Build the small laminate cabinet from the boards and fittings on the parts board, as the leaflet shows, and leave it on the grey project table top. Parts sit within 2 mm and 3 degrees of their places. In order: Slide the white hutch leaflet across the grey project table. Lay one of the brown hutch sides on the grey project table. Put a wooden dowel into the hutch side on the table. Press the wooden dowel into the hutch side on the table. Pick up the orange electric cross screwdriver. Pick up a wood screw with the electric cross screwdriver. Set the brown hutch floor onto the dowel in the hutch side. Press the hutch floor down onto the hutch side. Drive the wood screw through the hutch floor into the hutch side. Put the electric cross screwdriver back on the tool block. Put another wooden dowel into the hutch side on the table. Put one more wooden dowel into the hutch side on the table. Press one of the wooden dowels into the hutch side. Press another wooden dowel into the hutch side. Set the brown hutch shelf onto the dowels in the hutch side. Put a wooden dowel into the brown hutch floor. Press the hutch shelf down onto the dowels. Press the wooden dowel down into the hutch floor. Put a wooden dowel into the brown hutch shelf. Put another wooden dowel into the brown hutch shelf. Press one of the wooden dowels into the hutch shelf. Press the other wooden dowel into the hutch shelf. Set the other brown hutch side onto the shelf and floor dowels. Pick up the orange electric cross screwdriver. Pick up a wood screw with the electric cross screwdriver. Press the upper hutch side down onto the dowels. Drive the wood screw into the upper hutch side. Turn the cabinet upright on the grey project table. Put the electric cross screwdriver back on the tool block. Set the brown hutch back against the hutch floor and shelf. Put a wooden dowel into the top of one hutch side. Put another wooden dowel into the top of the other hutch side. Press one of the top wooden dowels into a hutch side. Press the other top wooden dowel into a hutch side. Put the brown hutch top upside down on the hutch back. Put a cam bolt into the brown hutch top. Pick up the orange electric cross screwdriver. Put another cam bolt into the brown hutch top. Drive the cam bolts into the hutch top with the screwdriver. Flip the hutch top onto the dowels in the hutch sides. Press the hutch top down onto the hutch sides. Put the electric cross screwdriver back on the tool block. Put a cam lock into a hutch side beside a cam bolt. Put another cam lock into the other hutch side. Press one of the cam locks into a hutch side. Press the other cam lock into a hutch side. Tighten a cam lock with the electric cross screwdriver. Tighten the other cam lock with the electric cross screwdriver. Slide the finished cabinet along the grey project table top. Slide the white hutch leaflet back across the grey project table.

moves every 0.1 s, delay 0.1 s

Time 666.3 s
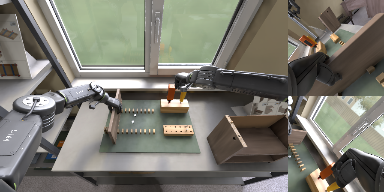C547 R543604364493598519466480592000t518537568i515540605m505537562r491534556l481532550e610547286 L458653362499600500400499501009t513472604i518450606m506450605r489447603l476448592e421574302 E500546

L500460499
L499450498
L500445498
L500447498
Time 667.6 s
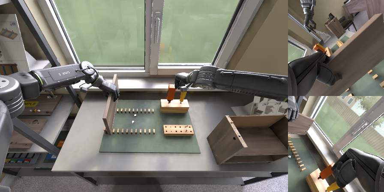C547 R543604364493598519466480592000t518537568i515540605m505537562r491534556l481532550e610547286 L458624362499600500400499501009t513471604i518450606m506449605r489447603l475448592e410555300 E500546

Rt500500507i499507502m500500504
Rt498492524i500523504m499504519
Rt496472535i502536502m499518535
Rt496457527i504537498m500545536l501500500
Rt497461512i503527496m501547522
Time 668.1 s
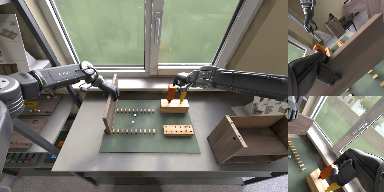C547 R543604364493598519466480592023t515522599i515568608m504547592r491534556l481532550e610547286 L458624362499600500400499501009t513471604i518450606m506449605r489447603l475448592e410555300 E500546

Rt499477500i502515496m501531506
Ri503507498m501514500
Rt500497499
hold
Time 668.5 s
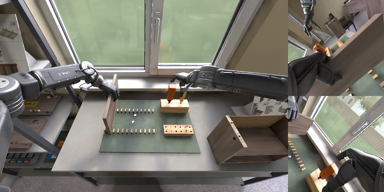C547 R543604364493598519466480592081t513491604i519587605m505588605r491534556l482532550e610547286 L458624362499600500400499501009t513471604i518450606m506449605r489447603l475448592e410555300 E500546

hold
R507517491498500499500t500508501i500496501m500496500
R515534483497500499500t500514501i500490501m500491500
R521549476495500498500t500515501i500487501m500489500
R524553474495500498500t500512500i500489500m500489500 L501497498
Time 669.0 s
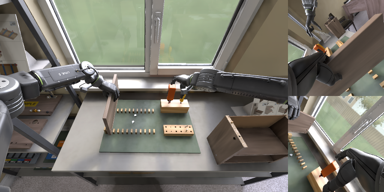C547 R545608362494598517466482592074t513498604i520583606m505585606r491534556l482532550e611549285 L458624362499600500400499501009t513471604i518450606m506449605r489447603l475448592e410555300 E500546

R524554473495500498500t500512500i500490500m500488500
R523553474495500498500t500514500i500490500m500488500e507518490
R523553474494500498500t500513500i500490500m500488500
R523553474494500498500t500509500i500489500m500488500
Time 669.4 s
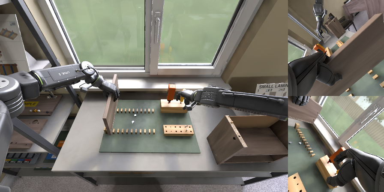C547 R553626354496599512466488593043t513514605i520569606m505570606r491534556l482532550e615557280 L458624362499600500400499501009t513471604i518450606m506449605r489447603l475448592e410555300 E500546

R523554474494500498500t500503500i500494500
R523553474495501498500t500502500i500494500m500494500
R521548476495500498500t500502499i500496499m500498499r500500499
R518541479496500498500t500508498i500494498m500497498r500500498l500501498
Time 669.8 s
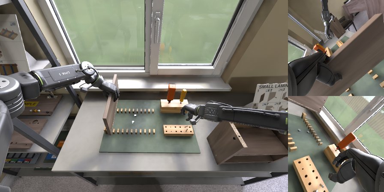C547 R561644346498600505466495594024t513522605i520559606m505558606r491534556l482532550e617563277 L458624362499600500400499501009t513471604i518450606m506449605r489447603l475448592e410555300 E500546

R513531484t500501500i500498500m500499500r501500500l500501500
R509522488498500499500t500503500i500497500m500497500r500500499l500500499
R505513492t500503499m500497500r500500498l501500498
R503506496t500497500i500502500m500500501r500500501l501500501
